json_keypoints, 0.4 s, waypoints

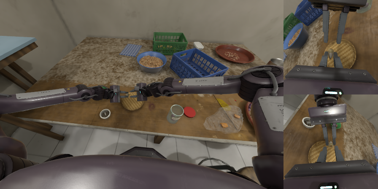R 529 110 151, 28 73 -62, 84 13 53, 26. L 540 156 123, 49 -62 -62, -84 -12 -53, 18. Base. Head 5 52. Camera 129 8 669, 61 5 -79, 9 -100 0
{"right": {"points": [494.8, 22.3, 226.0, 509.5, 107.0, 139.2, 547.9, 112.8, 163.5]}, "left": {"points": [481.8, 230.3, 197.3, 524.1, 153.6, 113.1, 556.0, 158.4, 133.4]}, "base": [0.0, 0.0, 0.000], "head": [0.088, 0.906]}

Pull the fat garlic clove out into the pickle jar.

{"right": {"points": [501.9, 46.4, 208.1, 522.0, 130.0, 122.3, 553.6, 134.6, 142.4]}, "left": {"points": [482.0, 230.1, 197.3, 526.2, 153.7, 114.3, 554.3, 157.9, 132.2]}, "base": [-0.1, 0.0, 0.000]}
